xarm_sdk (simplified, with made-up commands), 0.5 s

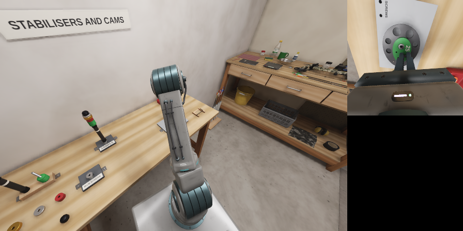R 544 -217 51, 0 2 -100, 89 45 1, 7. Base. Camera -5 108 645, 63 -37 -68, -51 -86 0
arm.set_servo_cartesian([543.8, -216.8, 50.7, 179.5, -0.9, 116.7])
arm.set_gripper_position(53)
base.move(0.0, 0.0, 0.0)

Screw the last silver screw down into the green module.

arm.set_servo_cartesian([543.8, -216.8, 50.4, 180.7, -0.8, 49.5])
arm.set_gripper_position(0)
